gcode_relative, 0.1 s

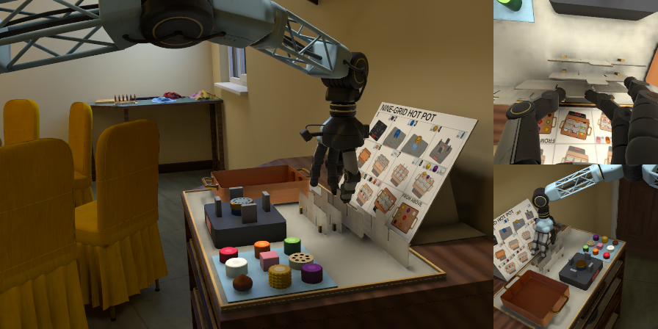R 913 -94 98, -1 3 -100, 21 98 3, 34, tips 0 -31 175, 30 95 176, 0 27 177, -30 105 172. Camera 254 -1009 424, 40 89 -23, 90 -42 -4

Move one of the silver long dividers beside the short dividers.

G91 G1 X-0.5 Y-0.2 Z-3.6 A0.0 B0.0 C0.0 S19.6
